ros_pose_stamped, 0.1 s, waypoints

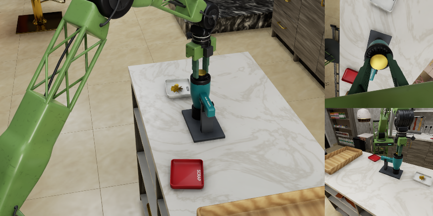R 940 64 200, 0 0 -100, 100 -2 0, 40. Base. Camera -140 -896 1057, 56 60 -57, 72 -69 -3
pose: {position: {x: 0.9398, y: 0.0644, z: 0.2001}, orientation: {x: 0.713, y: 0.702, z: 0.002, w: 0.001}}
gripper: {position: 0.0404}
base: {forward: 0.0000, left: 0.0000, turn_left: 0.000}

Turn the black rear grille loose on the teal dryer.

pose: {position: {x: 0.9400, y: 0.0642, z: 0.1997}, orientation: {x: 0.442, y: 0.897, z: 0.001, w: 0.001}}
gripper: {position: 0.0312}
base: {forward: -0.0001, left: -0.0001, turn_left: 0.000}
